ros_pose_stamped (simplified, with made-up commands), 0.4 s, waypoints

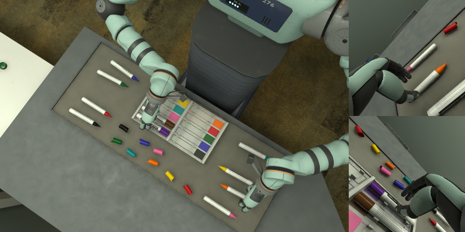R 456 -102 873, 14 1 -99, 99 -1 14, 21, tips 13 21 105, 18 55 106, 4 55 106. L 495 297 880, 0 0 -100, -100 -7 0, 30, tips 13 -18 104, 17 -60 105, 3 -60 105. Base. Camera 560 63 1893, -16 -10 -98, -54 84 0
right_pose: {position: {x: 0.4564, y: -0.1017, z: 0.8730}, orientation: {x: 0.709, y: 0.701, z: 0.056, w: 0.046}}
right_gripper: {position: 0.0213}
right_thumb: {thumb_x: 0.0131, thumb_y: 0.0211, thumb_z: 0.1046}
right_index: {index_x: 0.0177, index_y: 0.0551, index_z: 0.1058}
right_middle: {middle_x: 0.0035, middle_y: 0.0549, middle_z: 0.1057}
left_pose: {position: {x: 0.4947, y: 0.2969, z: 0.8801}, orientation: {x: 0.731, y: -0.682, z: 0.001, w: 0.000}}
left_gripper: {position: 0.0301}
left_thumb: {thumb_x: 0.0128, thumb_y: -0.0178, thumb_z: 0.1045}
left_index: {index_x: 0.0173, index_y: -0.0605, index_z: 0.1054}
left_middle: {middle_x: 0.0033, middle_y: -0.0605, middle_z: 0.1049}
base: {forward: 0.0000, left: 0.0000, turn_left: 0.000}

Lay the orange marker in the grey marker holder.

right_pose: {position: {x: 0.5283, y: -0.0548, z: 0.9003}, orientation: {x: 0.672, y: 0.740, z: 0.021, w: 0.019}}
right_gripper: {position: 0.0197}
right_thumb: {thumb_x: 0.0125, thumb_y: 0.0229, thumb_z: 0.1046}
right_index: {index_x: 0.0176, index_y: 0.0552, index_z: 0.1059}
right_middle: {middle_x: 0.0036, middle_y: 0.0550, middle_z: 0.1057}
left_pose: {position: {x: 0.4951, y: 0.2969, z: 0.8803}, orientation: {x: 0.731, y: -0.683, z: 0.001, w: 0.000}}
left_gripper: {position: 0.0300}
left_thumb: {thumb_x: 0.0122, thumb_y: -0.0183, thumb_z: 0.1045}
left_middle: {middle_x: 0.0033, middle_y: -0.0611, middle_z: 0.1048}
base: {forward: -0.0001, left: 0.0000, turn_left: 0.000}
